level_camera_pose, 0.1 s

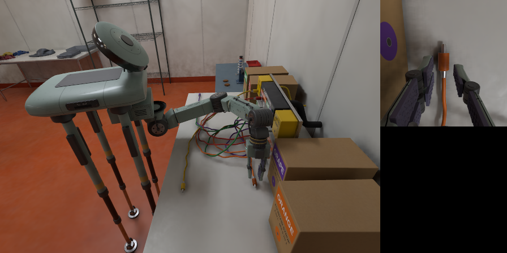R 220 636 556, -3 98 -21, -99 0 12, 28. Base. Camera 682, -4 56 83, 100 8 0
R555659389497598479401500512028 B500500500

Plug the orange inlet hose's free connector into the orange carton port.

R555664389497598480401500512028
